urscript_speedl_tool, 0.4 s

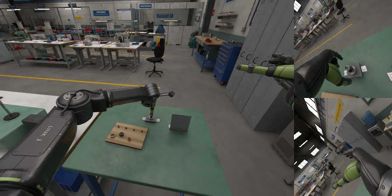R 292 90 305, -32 -2 95, 94 -11 32, 96, tips 15 -12 123, 21 106 124, 4 106 125, -13 107 122, -28 104 102. L 20 457 569, -2 100 3, 11 3 -99, 50, tips 16 -4 125, 15 -93 126, 6 -44 74, -10 -40 66, -21 -39 60. Base. Camera 538, 0 54 84, 100 0 0

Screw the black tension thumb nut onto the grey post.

speedl(in_tool([0.000, 0.000, 0.000, 0.00, 0.00, 0.00]), a=5) # right
rq_move(0) # right
set_thumb([0.000, 0.000, 0.000]) # right
set_index([0.000, 0.000, 0.000]) # right
set_middle([0.000, 0.000, 0.000]) # right
set_ring([0.000, 0.000, 0.000]) # right
set_little([0.000, 0.000, 0.000]) # right
speedl(in_tool([-0.142, 0.090, -0.050, -0.03, -0.01, -0.18]), a=5) # left
rq_move(187) # left
set_thumb([0.000, -0.034, 0.000]) # left
set_index([0.000, 0.038, 0.000]) # left
set_middle([0.000, 0.000, 0.000]) # left
set_ring([0.000, 0.000, 0.000]) # left
set_little([0.000, 0.000, 0.000]) # left
set_base([0.000, 0.000, 0.000])
